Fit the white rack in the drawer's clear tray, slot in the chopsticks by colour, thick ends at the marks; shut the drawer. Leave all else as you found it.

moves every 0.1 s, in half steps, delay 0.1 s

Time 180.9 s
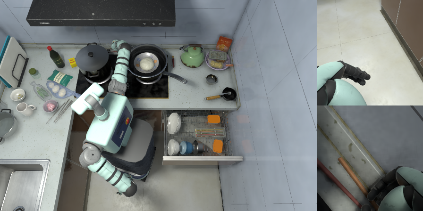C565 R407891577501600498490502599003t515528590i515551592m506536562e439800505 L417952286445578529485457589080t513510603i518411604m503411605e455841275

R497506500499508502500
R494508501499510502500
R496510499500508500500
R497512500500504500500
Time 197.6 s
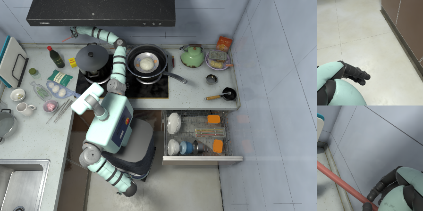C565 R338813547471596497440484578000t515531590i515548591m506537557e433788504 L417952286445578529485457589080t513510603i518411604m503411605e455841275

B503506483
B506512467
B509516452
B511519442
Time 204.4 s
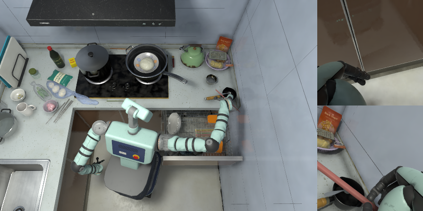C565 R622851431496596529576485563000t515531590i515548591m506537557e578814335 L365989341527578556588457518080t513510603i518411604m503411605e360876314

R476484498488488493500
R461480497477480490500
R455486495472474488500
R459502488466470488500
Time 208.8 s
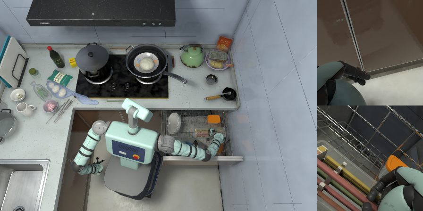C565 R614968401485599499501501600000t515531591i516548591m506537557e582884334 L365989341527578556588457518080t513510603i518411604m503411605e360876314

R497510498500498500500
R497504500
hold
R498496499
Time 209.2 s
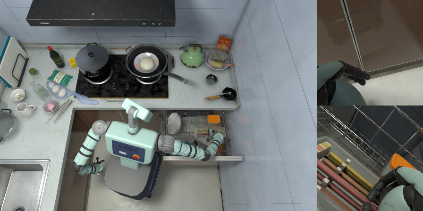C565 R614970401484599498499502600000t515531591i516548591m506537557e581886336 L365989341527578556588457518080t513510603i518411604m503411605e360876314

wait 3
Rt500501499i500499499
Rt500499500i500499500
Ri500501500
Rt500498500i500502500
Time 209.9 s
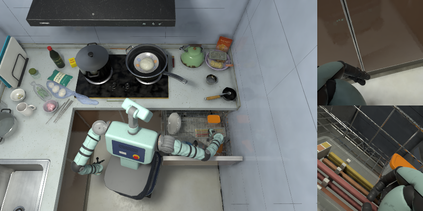C565 R614970401484599498499502600000t515531590i516548592m506537557e581886335 L365989341527578556588457518080t513510603i518411604m503411605e360876314

Rt500498500i500503500
Rt500497500i500503500
hold
Rm500500501
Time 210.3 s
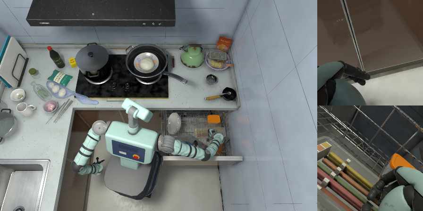C565 R614970401484599498499502600003t515528590i516551592m506537557e581886335 L365989341527578556588457518080t513510603i518411604m503411605e360876314

hold
Rt500499500
hold
R498494499
R500486500
R500478500m500500501
R498470499i499500500m500499503
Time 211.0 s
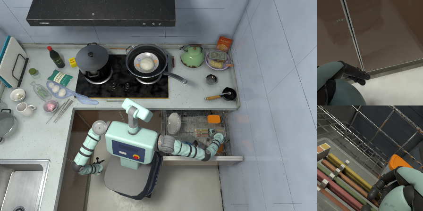C565 R614969401485599498499502600005t515527590i516552592m506537558e581885335 L365989341527578556588457518080t513510603i518411604m503411605e360876314

R497464498m500499504
R505454491
R513446477500498500500i500501500
R513456477
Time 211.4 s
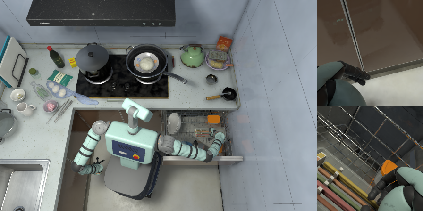C565 R615960399485599498499502600005t515527590i515552592m506536561e583879332 L365989341527578556588457518080t513510603i518411604m503411605e360876314

R506478489
hold
R498496499
hold
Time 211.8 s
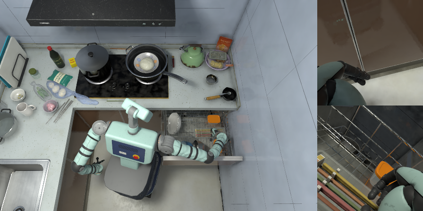C565 R616957397485599498499502600005t515527590i515553592m506536562e584875329 L365989341527578556588457518080t513510603i518411604m503411605e360876314

R498486499498498499500m500500501
R499470502496492499500
R496446505489484501500
R493420509482476501500
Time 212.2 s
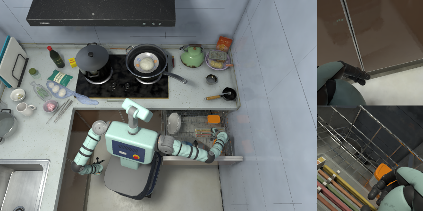C565 R616952397485599495494504600005t515527590i515553592m506536562e585873329 L365989341527578556588457518080t513510603i518411604m503411605e360876314

R480404512479470501500
R465398518476466504500
R450398521475466506500
R434402522474470507500
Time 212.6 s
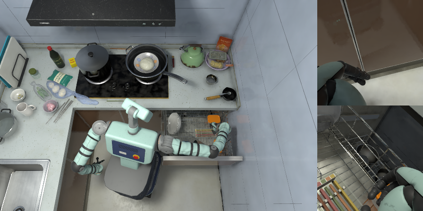C565 R611932400487596475471520594005t515527590i515553592m506536563e589857335 L365989341527578556588457518080t513510603i518411604m503411605e360876314

R419410522475472506500
R409418522478474505500
R400426523481476508500
R394436523485478509500
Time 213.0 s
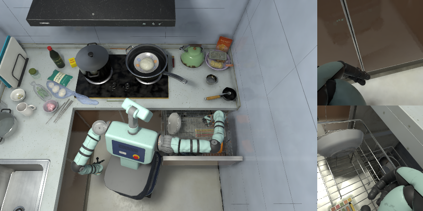C565 R593914405491590456452535581005t515527590i515553592m506536563e589844340 L365989341527578556588457518080t513510603i518411604m503411605e360876314

R392444524489482507500
R387450523492484507500
R384452523495486506500
R385454526498488506500
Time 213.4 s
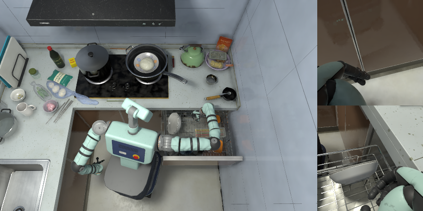C565 R569902410495586449440538570005t515527590i515553592m506536563e589844345 L365989341527578556588457518080t513510603i518411604m503411605e360876314

R385454526502490507500
R385456526505494507500
R385454526506496505500
R385452526508498506500
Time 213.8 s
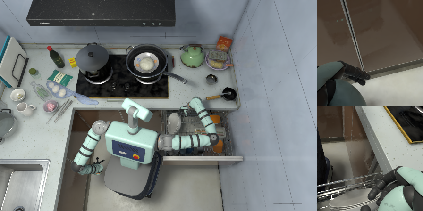C565 R544893416496586449434536566005t515527590i515553592m506536563e590850354 L365989341527578556588457518080t513510603i518411604m503411605e360876314

R386452524509502507500
R387450523509504507500
R387448523511506509500
R386448524510508510500
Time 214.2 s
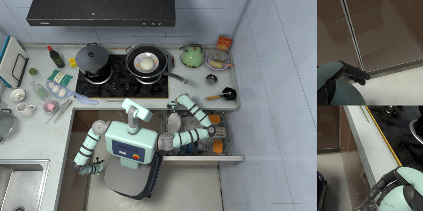C565 R520883422492589455434529569005t515527590i515553592m506536563e587854370 L365989341527578556588457518080t513510603i518411604m503411605e360876314

R389448524508512512500
R390446522508514512500
R389446521507516513500e450492585
R389448521506516515500e442490582
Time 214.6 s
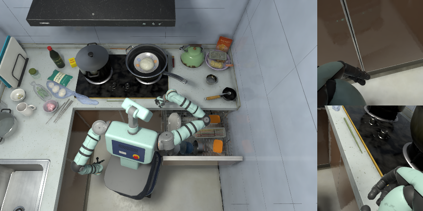C565 R496872427483591462439521576005t515527590i515553592m506536563e579853389 L365989341527578556588457518080t513510603i518411604m503411605e360876314

R389450521506518515500e438482578
R389454521504520514500e431476573
R387460520502522514500e425474568
R384466520502524514500e419472563
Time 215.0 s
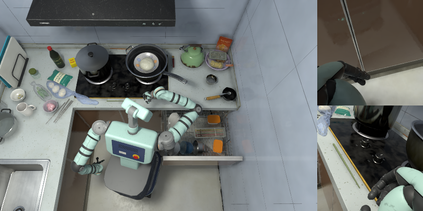C565 R471862433469589467449513585005t515527590i515553592m506536563e565848407 L365989341527578556588457518080t513510603i518411604m503411605e360876314

R386476521501526511500e413474558
R387488523503526510500e406476550
R390504522503526505500e402482542
R393520522506528502500e397486536
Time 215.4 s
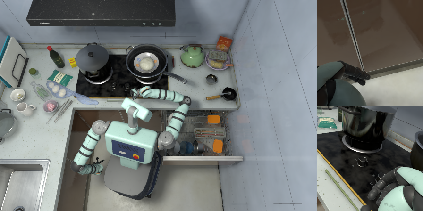C565 R446859439458587474465511593005t515527590i515553592m506536563e546841420 L365989341527578556588457518080t513510603i518411604m503411605e360876314

R399540521508530499500e398494529
R410558523509530495500
R426570523512526492500
R442580518516522487500
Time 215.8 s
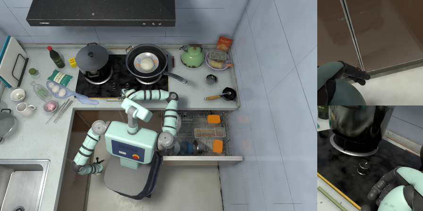C565 R425870445458590488486507599005t515527590i515553592m506536563e523839426 L365989341527578556588457518080t513510603i518411604m503411605e360876314

R460576514516520487500
R476566511514514486500
R487550507512510489500
R492534504508506493500
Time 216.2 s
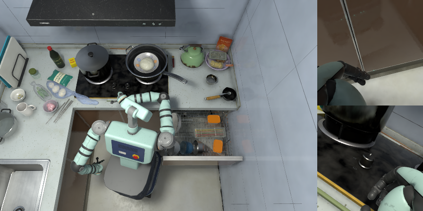C565 R417886449467594502499498600005t515527590i515553592m506536563e508842427 L365989341527578556588457518080t513510603i518411604m503411605e360876314

R497518500505504497500
hold
R500498497
hold
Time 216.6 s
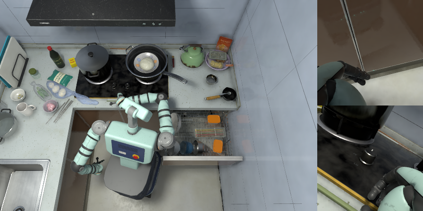C565 R416890449469595505501495600005t515527590i515553592m506536563e504844427 L365989341527578556588457518080t513510603i518411604m503411605e360876314

hold
hold
hold
R504498498
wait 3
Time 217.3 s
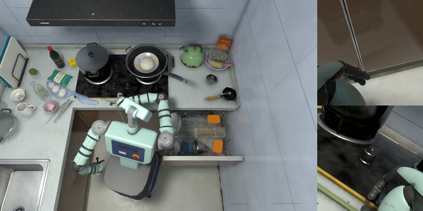C565 R417890449469595505501495600005t515527590i515553592m506536563e504844427 L365989341527578556588457518080t513510603i518411604m503411605e360876314

R502508494
R505520491500498500500
R502524494
R502524497
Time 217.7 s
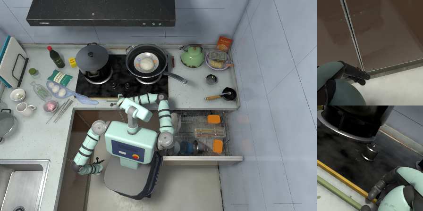C565 R417894449469595505500495600005t515527590i515553592m506536563e505846427 L365989341527578556588457518080t513510603i518411604m503411605e360876314

R502518497
R501508496
R499502494
R501502493
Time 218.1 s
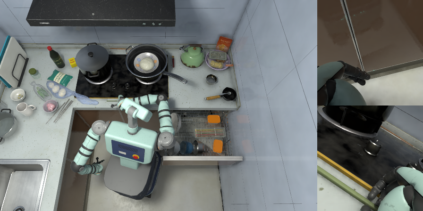C565 R417897448469595505500495600005t515527590i515552591m506536563e505849427 L365989341527578556588457518080t513510603i518411604m503411605e360876314

R501500493
R501500493
R501498493t499498501
Rt499497502
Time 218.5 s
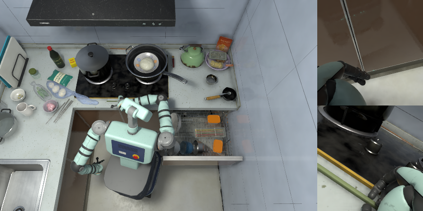C565 R417898447469595505500495600003t515529589i515553592m506536563e505849427 L365989341527578556588457518080t513510603i518411604m503411605e360876314

hold
Rt499496502
Rt499500501i500497500
Rt499503501i500495500
hold
Ri501495500
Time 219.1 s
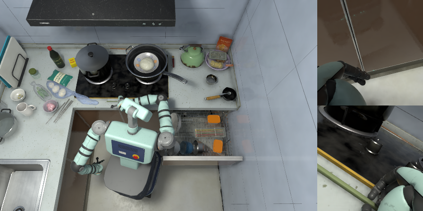C565 R417898447469595505500495600002t515529590i515550592m506536563e505849427 L365989341527578556588457518080t513510603i518411604m503411605e360876314

Rt500503500i501495500
Rt500499500i500499499
Rt500501499i500498498m500500498
Rt500502498i500498497m500500497
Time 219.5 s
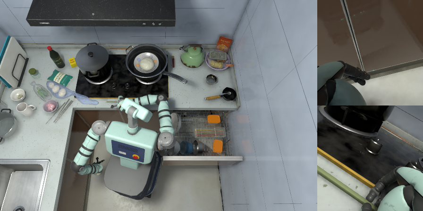C565 R417897447469595505500495600000t515530590i516547592m506536562e505849427 L365989341527578556588457518080t513510603i518411604m503411605e360876314

R501498498t500503499i501497499
Rm500500497
Rm500500497
hold
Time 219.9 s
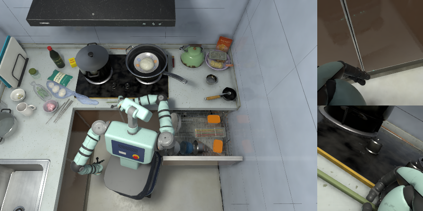C565 R417898447469595505500495600000t515531590i516547592m506536559e505849427 L365989341527578556588457518080t513510603i518411604m503411605e360876314

Rt500502500i500498499m500500498
R501496498m500501499
R501494498
R504488498500502500500
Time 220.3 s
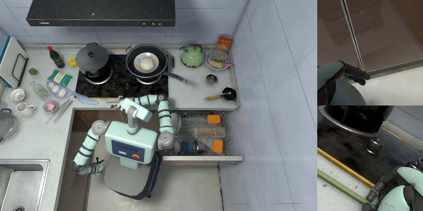C565 R417897447469595505500495600000t515530590i516546592m506537556e505849427 L365989341527578556588457518080t513510603i518411604m503411605e360876314

R510480497496506499500
R515470497491514498500
R530452498486522499500
R547436502479526501500
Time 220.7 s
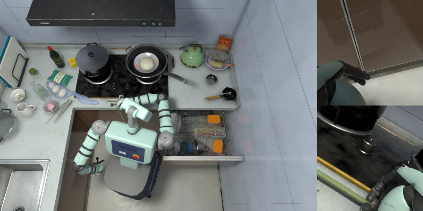C565 R420893447470595503508500600000t515530590i516546592m506537556e505845427 L365989341527578556588457518080t513510603i518411604m503411605e360876314

R566424501475522503500
R578416501475516506500
R590420503477506507500
R597430501478498508500
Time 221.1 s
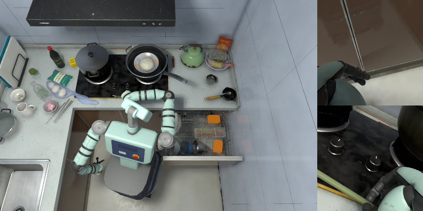C565 R435876447466594490522518596000t515530590i516546592m506537556e516834426 L365989341527578556588457518080t513510603i518411604m503411605e360876314

R604442498482490506500
R609452495486484504500e606510470
R611464492489482504500e606522464
R616476490493482502500e603526454
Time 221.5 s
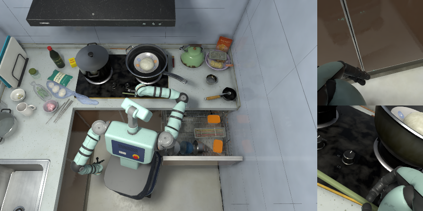C565 R461864446463589475511531594000t515530590i516546592m506537556e546833419 L365989341527578556588457518080t513510603i518411604m503411605e360876314

R618486487496480502500e601530445
R617494481497480500500e595530435
R620502478498480499500e587530429
R620506478501482498500e582532420
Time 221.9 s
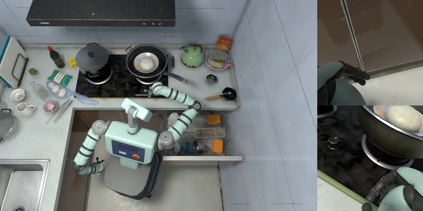C565 R483862443465589470499532595000t515530590i516546592m506537556e562838409 L365989341527578556588457518080t513510603i518411604m503411605e360876314

R618510477501486498500e574530413
R618510474498488499500e566524407
R618512471498492499500
R618512471500494497500
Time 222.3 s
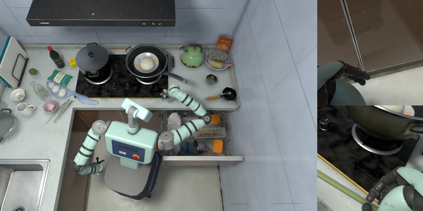C565 R510865438468589467489531594000t515530590i516546592m506537556e579844389 L365989341527578556588457518080t513510603i518411604m503411605e360876314

R617516468
R614518466497500498500
R610522465496502499500
R604526466497502498500
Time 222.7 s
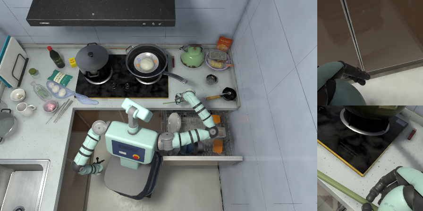C565 R535869431468589466488532594000t515530590i516546592m506537556e588843365 L365989341527578556588457518080t513510603i518411604m503411605e360876314

R599532466495504496500
R593540464492504497500
R585548461492502497500
R581556460494500498500
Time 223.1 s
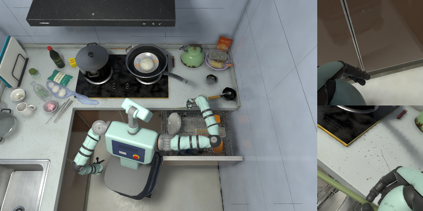C565 R557877423468587463491536593000t515530590i516546592m506537556e588834347 L365989341527578556588457518080t513510603i518411604m503411605e360876314

R578566457494500498500
R575576457492500497500
R572586458495498496500
R571592459497496498500
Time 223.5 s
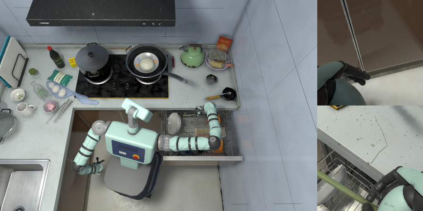C565 R575894414469586459491540591000t515530590i516546592m506537556e585826341 L365989341527578556588457518080t513510603i518411604m503411605e360876314

R568596462498496496500
R567600467499496494500
R567602474504496495500
R566602481509496495500
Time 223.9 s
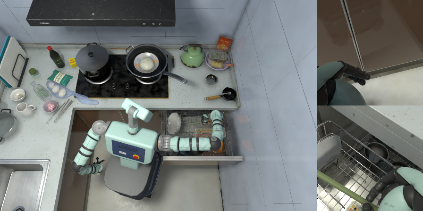C565 R591916407471586458489541591000t515530590i516546592m506537556e587835342 L365989341527578556588457518080t513510603i518411604m503411605e360876314

R564598487512498494500
R562598493517500495500
R555598495521502496500
R548596497525504497500
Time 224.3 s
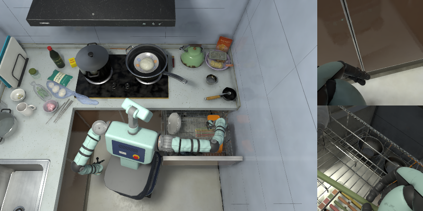C565 R606940404473590467489531594000t515530590i516546592m506537556e590853343 L365989341527578556588457518080t513510603i518411604m503411605e360876314

R537588502528508497500
R527580501527512498500e471608495
R516566500526512500500e468598492
R507552498523512500500e471574495
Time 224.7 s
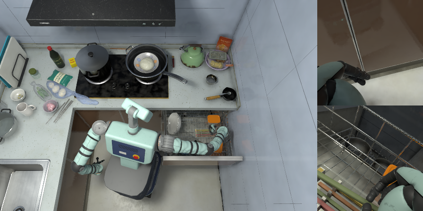C565 R614959404471595487496512599000t515530590i516546592m506537556e586876343 L365989341527578556588457518080t513510603i518411604m503411605e360876314

R500534500516510500500e478550498
R497518500510506500500e483530499
R497506500
R498500499501502498500
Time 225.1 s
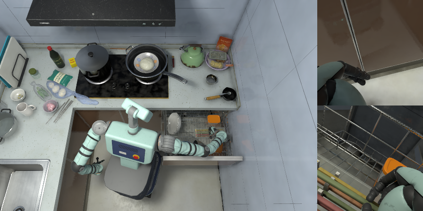C565 R614966404470595499501502600000t515530590i516546592m506537556e581888343 L365989341527578556588457518080t513510603i518411604m503411605e360876314

hold
hold
hold
hold
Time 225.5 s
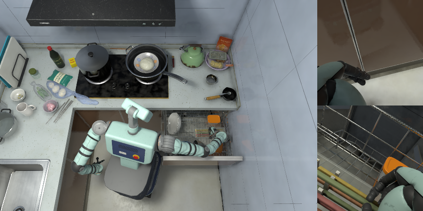C565 R614967404471596499502502600000t515530590i516546592m506537556e581888342 L365989341527578556588457518080t513510603i518411604m503411605e360876314

R496494502
R495494503
R496494502
hold
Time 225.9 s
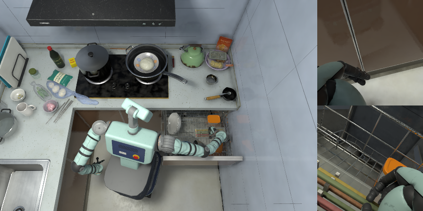C565 R614966405471596499502502600000t515530590i516547592m506537556e581888342 L365989341527578556588457518080t513510603i518411604m503411605e360876314

hold
R498504499500498503500
R497510498
R497512498500500503500
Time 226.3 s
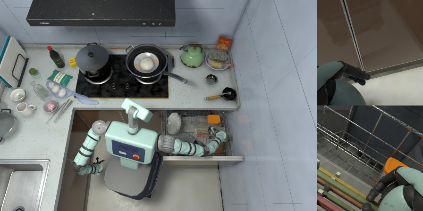C565 R614968405469595499501502600000t515530590i516547592m506537556e580889343 L365989341527578556588457518080t513510603i518411604m503411605e360876314

R500512497
R498506499
hold
hold
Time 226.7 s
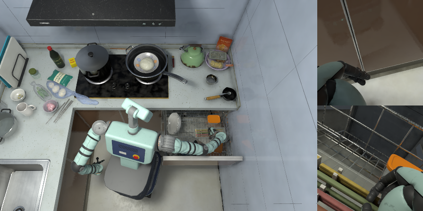C565 R614970405468595499501501600000t515530590i516547592m506537556e579891346 L365989341527578556588457518080t513510603i518411604m503411605e360876314

hold
R498496499
hold
R500496497
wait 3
R497498500500500497500
